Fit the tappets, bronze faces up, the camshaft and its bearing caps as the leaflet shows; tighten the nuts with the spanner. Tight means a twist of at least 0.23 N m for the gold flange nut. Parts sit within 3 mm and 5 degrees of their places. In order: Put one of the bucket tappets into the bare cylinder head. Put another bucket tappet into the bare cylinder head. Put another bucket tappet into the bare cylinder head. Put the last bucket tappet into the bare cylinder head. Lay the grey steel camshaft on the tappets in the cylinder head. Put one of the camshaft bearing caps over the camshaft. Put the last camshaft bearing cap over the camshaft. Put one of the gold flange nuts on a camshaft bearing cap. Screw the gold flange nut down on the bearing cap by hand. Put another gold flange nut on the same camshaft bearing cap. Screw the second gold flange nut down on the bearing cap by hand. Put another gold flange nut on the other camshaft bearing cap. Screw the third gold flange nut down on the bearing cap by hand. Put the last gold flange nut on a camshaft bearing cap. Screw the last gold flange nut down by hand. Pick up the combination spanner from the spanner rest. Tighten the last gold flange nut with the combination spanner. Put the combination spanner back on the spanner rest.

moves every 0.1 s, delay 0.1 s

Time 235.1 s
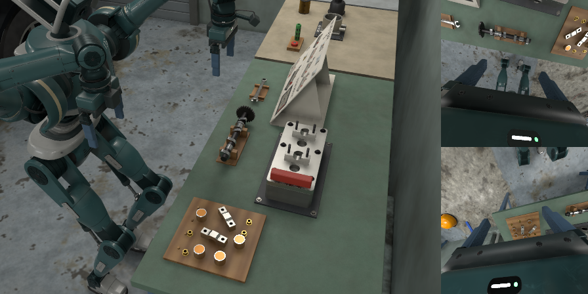C541 R430661459501600500534500594110e361615431 L501656528500600500465500406110e469615595

hold
B503502500
B512506501
B524512502
B536517503
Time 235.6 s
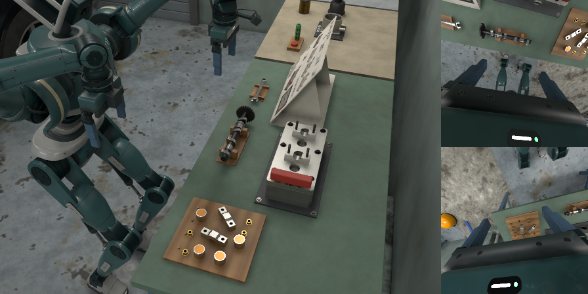C541 R437661460501600500534500594110e366615431 L508655529501600500465500406110e474615596

B546522503
B553526504
B557528504
B558529504
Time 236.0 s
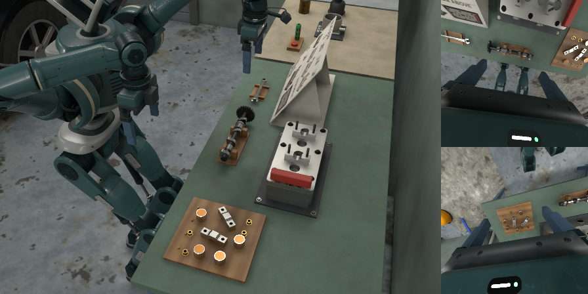C541 R463661463501600500533500594110e390615434 L533656534500600500467500406110e497615599

B557528504
B553526504
B546522504
B537518503
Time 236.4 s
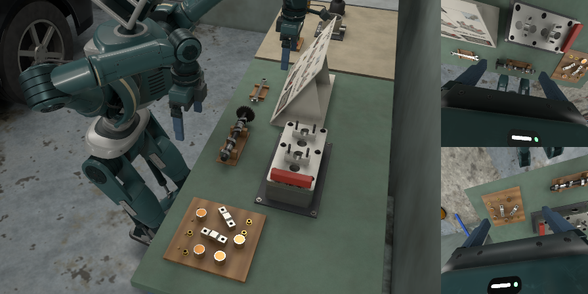C541 R486661466501600500532500595110e417615437 L555656538500600500468500405110e521615604

B526513502
B514507501
hold
hold
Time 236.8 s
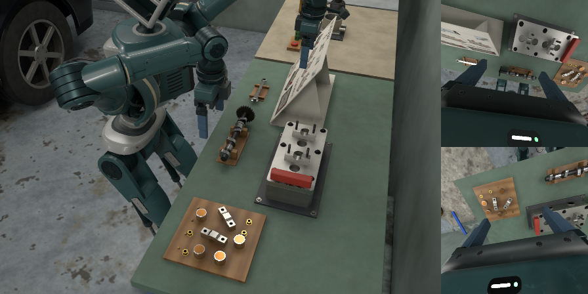C541 R494661468501600500531500595110e426615438 L563656539500600500468500405110e529615605

hold
hold
hold
hold
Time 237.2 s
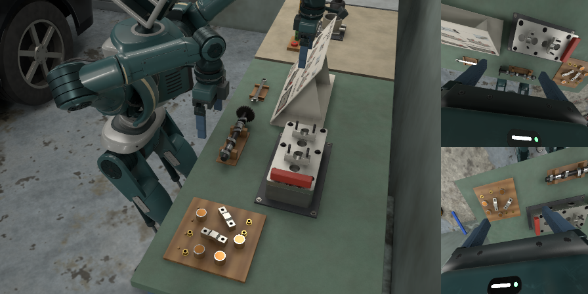C541 R494661468501600500531500595110e425615438 L563656539500600500468500405110e528615605

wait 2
R499500498500501500500
R498501495500503500500
R497502491499505499500e493502499
R496502487499506499500e489502500
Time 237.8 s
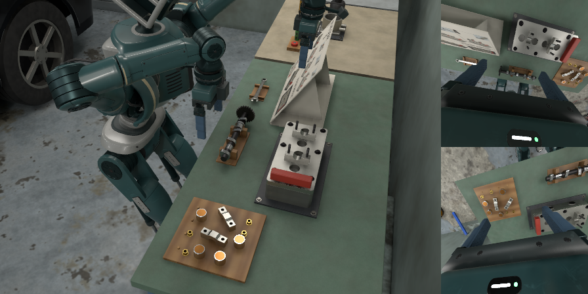C541 R493661466501600500534500594110e424616437 L563656539500600500468500405110e529615605

R494503484499508499500e486504499
R492504482499510499500e484507498
R490506480499511498500e482508498
R488507478500513498500e480510497
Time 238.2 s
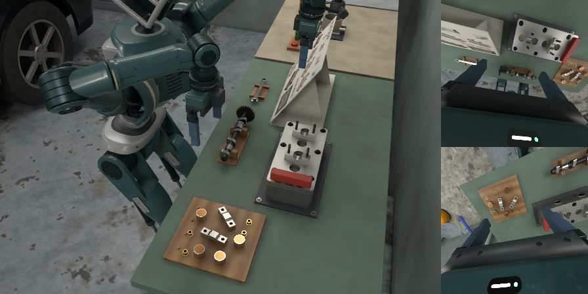C541 R490663458503600498547500588110e417618437 L563656539500600500468500405110e529615605

R487509477501514498500e480513497
R486512476501514499500e480515497
R486514477501514499500e480517496
R486516479501515499500e480519495
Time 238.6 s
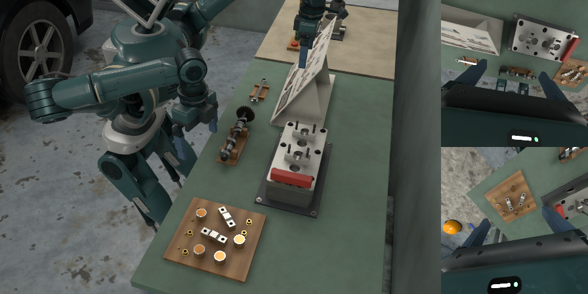C541 R484668448505600499564497577110e408625435 L563656539500600500468500405110e529615605

R486519481502515499500e481521495
R487522483503514499500e483524495
R488525486503513500500e484525495
R490527490504512500500e489527494
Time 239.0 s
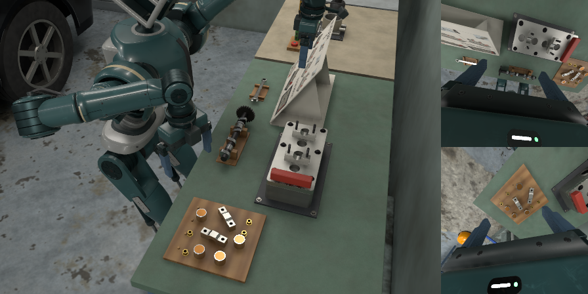C541 R479676442507600502577493563110e401635433 L563656539500600500468500405110e529615605

R493527494504511500500e492528493
R496528497504509501500e496529492
R499528501503508501500e501528492
R501528504503507501500e503526493
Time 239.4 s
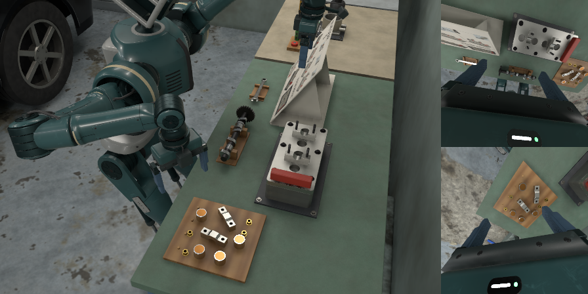C541 R477687439507600507586490550110e399647429 L563656539500600500468500405110e529615605

R504527507503505501500e507526492
R506525509502504502500e510525491
R507523510501503502500e512520492
R507521511e513517493
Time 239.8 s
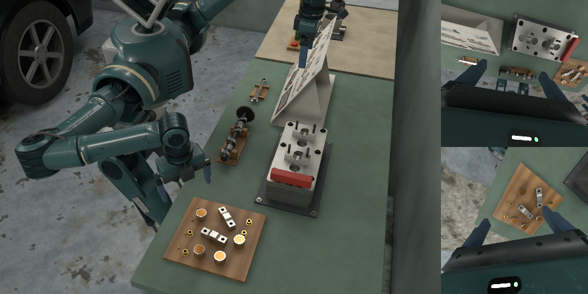C541 R479698442506599510590490544110e403656426 L563656539500600500468500405110e529615605

R508519512500501502500e514514493
R508517512499500502500e516511493
R508515511498500502500e516509494
R508512510498499501500
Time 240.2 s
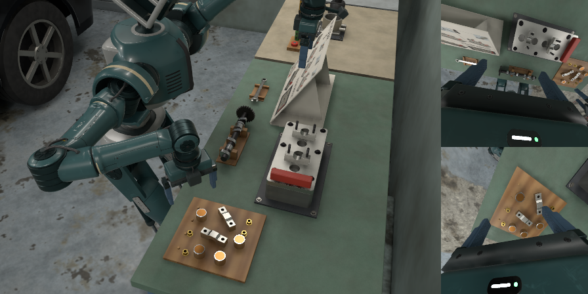C541 R482706447503600509590493543110e409662424 L563656539500600500468500405110e529615605

R507510509497499501500
R506509508497499501500
R505508507497499501500e512503496
R504506505497499501500e511498498 Le500498501
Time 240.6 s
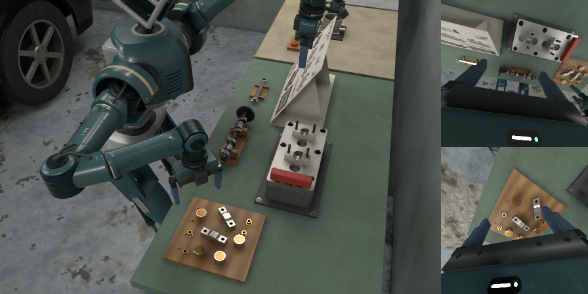C541 R485711451501600505590497544110e415664422 L563656539500600500468500405110e529615605

R504505504497499501500e509498498
R503503503e508499498
R502503503498500501500e506498499 Le499500500
hold
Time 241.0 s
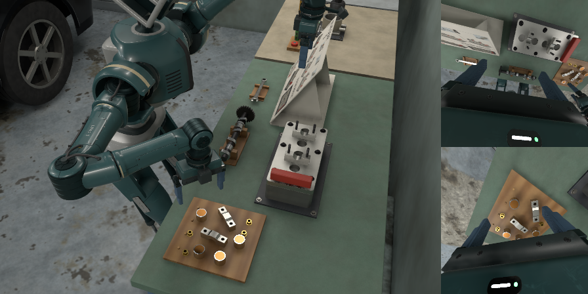C541 R486712452500600501589499545110e418663421 L563656539500600500468500405110e529615605

hold
R500501500500500500500
hold
R500500500
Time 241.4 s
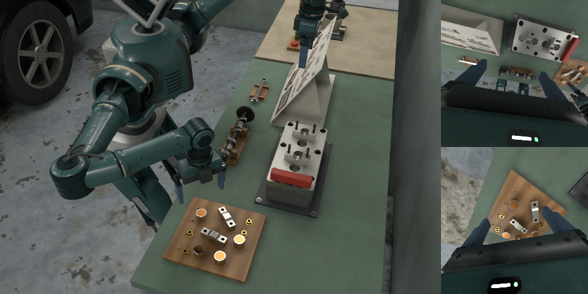C541 R487713453500600500590500545110e419663421 L563656539500600500468500405110e528615605

hold
hold
R500504500500500500460
R500509500500500500460
R499512500500500500460
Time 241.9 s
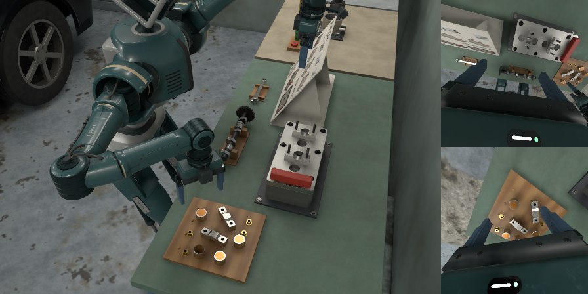C541 R487715453500600500589500545095e418663421 L563656539500600500468500405110e528615605

R500512499500500500460
R499512500500500500460
R500512500500500500465
R499512500
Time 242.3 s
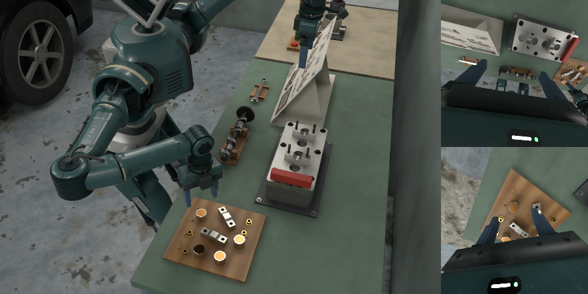C541 R487720453500600500589500545055e418664421 L563656539500600500468500405110e528615605

R500512499
R500512499
R500513500
R500513500
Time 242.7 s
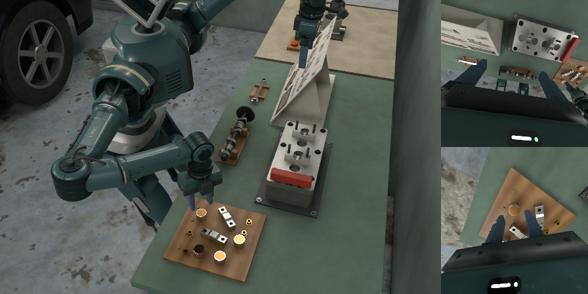C541 R487725452500600500589500545042e418665421 L563656539500600500468500405110e528615605

R499512500
R499512500
R500512500
R500512500
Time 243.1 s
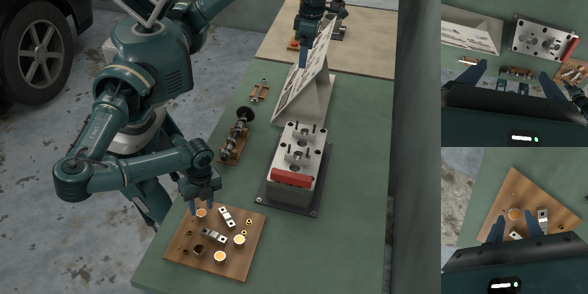C541 R486730452500600500589500545042e419665421 L563656539500600500468500405110e528615605

R500511500
hold
R500502500
hold
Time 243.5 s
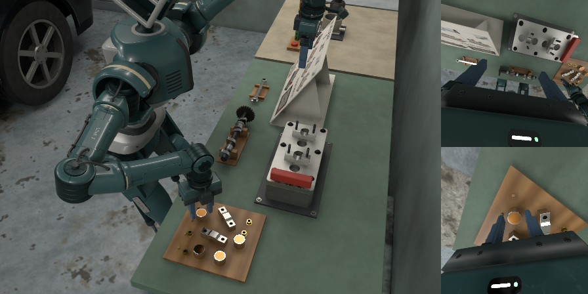C541 R486733452500600500589500545042e419666421 L563656539500600500468500405110e528615605

hold
R500500500500499500476
hold
hold
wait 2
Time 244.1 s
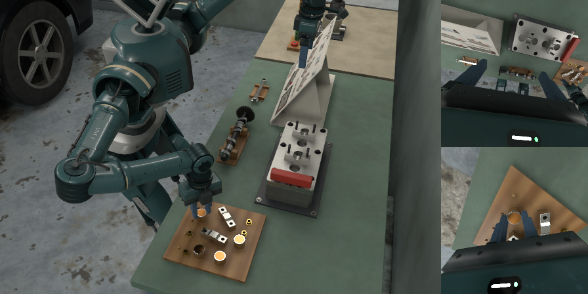C541 R486733452500600500589500545030e419666421 L563656539500600500468500405110e528615605

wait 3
R500492500 L497503505500496500460
R501483501500501500500 L494506511500490500460
R509469504500503500500 L488511522500481500460
R519459509500506500500 L482516532500473500460
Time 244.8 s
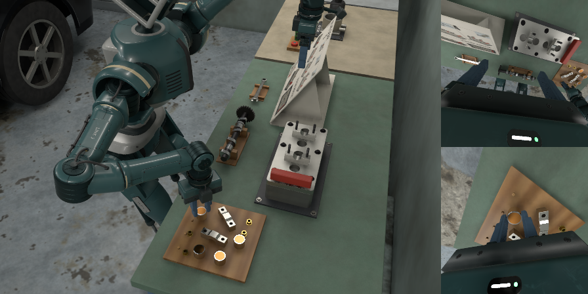C541 R487728452500600500590500544030e420665421 L561657542500600500477500403096e528614611

R534458516500510500500e543493495 L476522543500465500460
R546462521499514500500e558491498 L473525549500459501500
R552465524499516500500e566487503 L471527552500455501500
R553466525500517500500e566487509 L470528552500454501500e481512556
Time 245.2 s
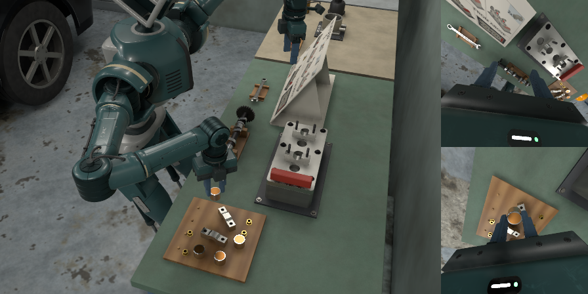C541 R505710461500600500596500527030e442661421 L549668563500600500537500407056e521613633

R554468526500517500500 L469527552500455501500e486525558
R556472527500517499500 L471527551500456501500e489538557
R558478527500518499500 L475524546501461500500e487538548
R559484527500518499500 L479520538501467500500e488536538
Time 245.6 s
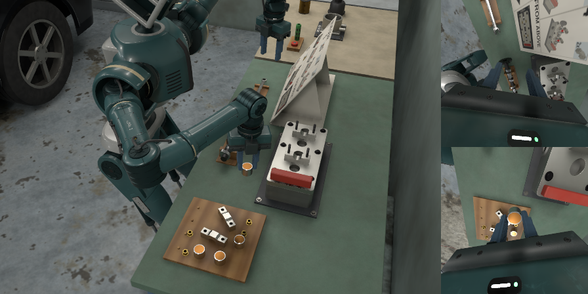C541 R525699471500600500600500505030e467656429 L539678581500600499581499441052e515626656

R561492528500518499500 L485513526501476501500e491527526
R560500528499518499500 L491508516501485501500e493515515
R550513523499516499500 L496504508501493500500
R536525516500513499500
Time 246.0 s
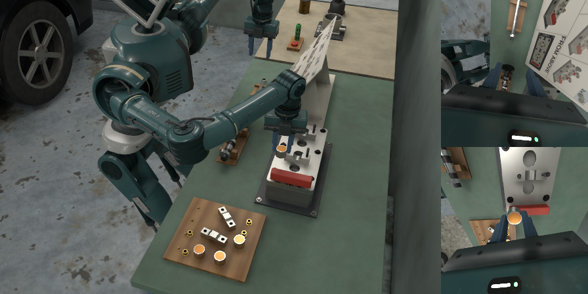C541 R551697484499600500597501476030e488654445 L533684592500600500595500469052e512634664

R520528507500508499500
R507523502500504499500
R501513499 L500500500
hold
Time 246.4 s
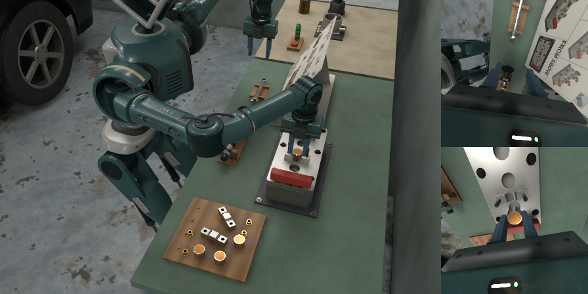C541 R556706486500600500595500469030e491658448 L533683592500600500595500469052e512634664

hold
hold
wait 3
R499508500
R499515500
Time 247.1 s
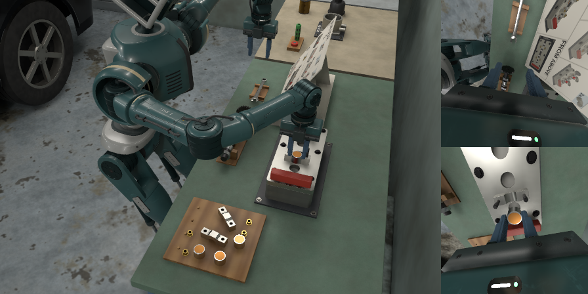C541 R556706486500600500595500469030e491658448 L533684592500600500595500468052e512634664

R499519499
R500517499
R500514500
R499512500
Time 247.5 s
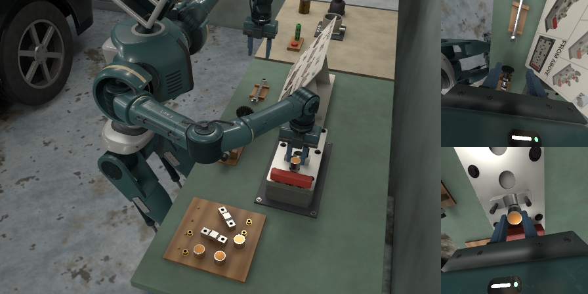C541 R556714486500600500595500469030e491662448 L533684592500600500595500468052e512634664

R499511500
R500510500
R500506500
hold
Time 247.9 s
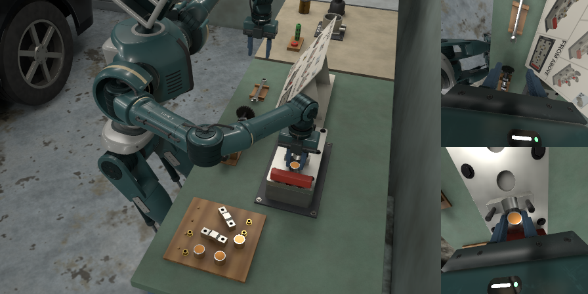C541 R556718486500600500595500469030e491663448 L533683592500600500595500468052e512634664

hold
R499501500500500500511
hold
hold
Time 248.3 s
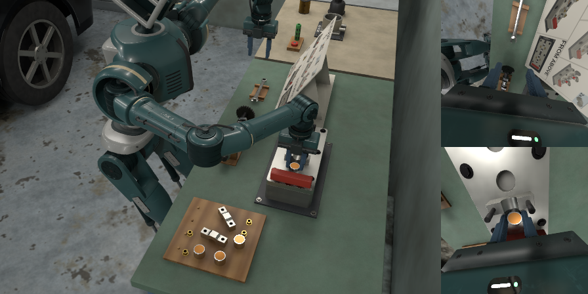C541 R556718486500600500595500469038e491664447 L533684592500600500595500468052e512634664

hold
hold
hold
R501492500
R500481500
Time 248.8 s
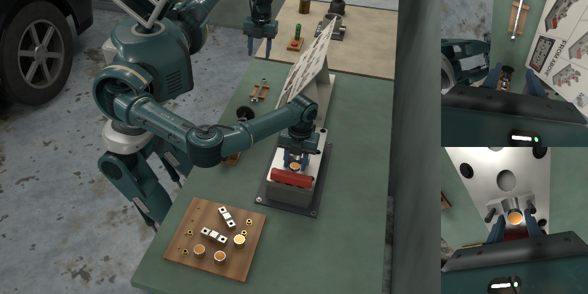C541 R556716486500600500595500469041e491663447 L533684592500600500595500468052e512634664

R499463498500501500500
R495452492500502500504
R481461475500505500500
R467482457500509500500
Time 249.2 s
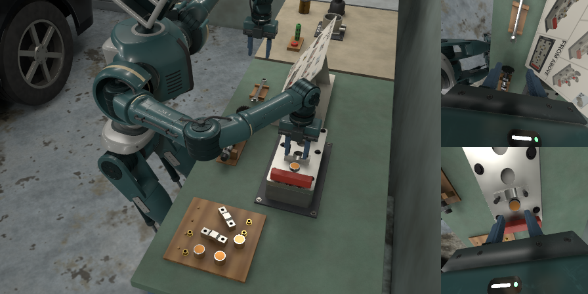C541 R551700479501600500593499464045e488656444 L533684592500600500595500468052e512634664

R460502447500512501500
R459514445500512501500
R459523448500512501500e447508468
R460528449500511500500
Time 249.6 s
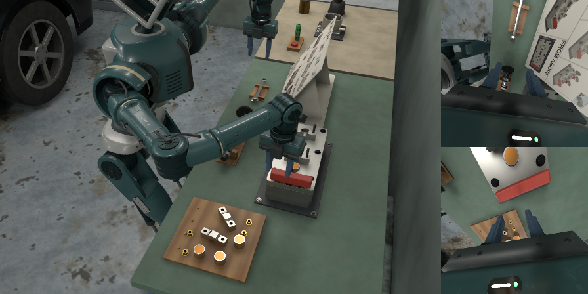C541 R536705459500600500587500450045e467658429 L533684592500600500595500468052e512634664

R461530450500511500500
R462531451500511501500
R464530453500511501500
R468527458500509500500
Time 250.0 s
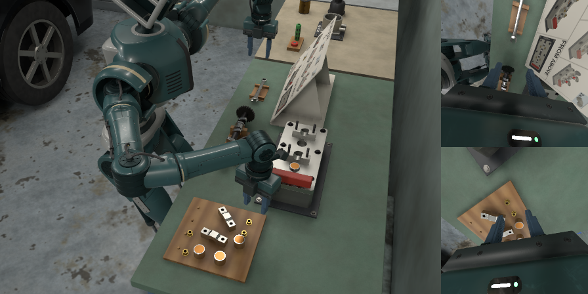C541 R520718439500600500578500437045e447663422 L533684592500600500595500468052e512634664

R476520469500507500500
R485513481500505500500
R494506491
hold
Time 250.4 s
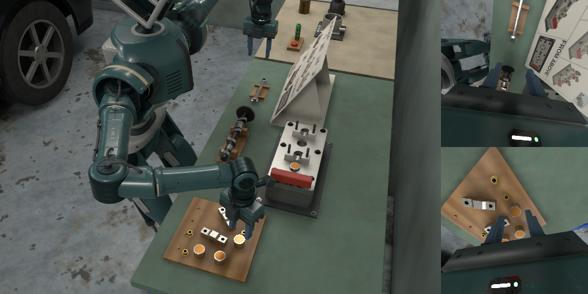C541 R513724429500600500573500431045e438665420 L533684592500600500595500468052e512634664

hold
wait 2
R500506500500500500497
R500513500
R499517500
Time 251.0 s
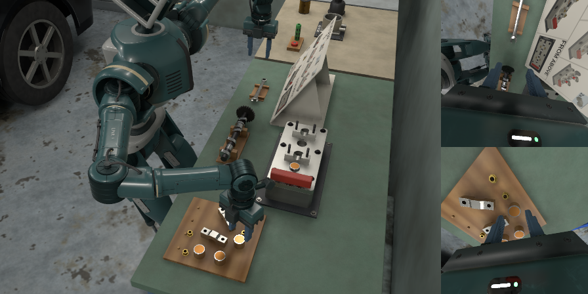C541 R513727429500600500573500431042e438666421 L533684592500600500595500468052e512634664

R500516500
R500514500
R500511500
R500506500
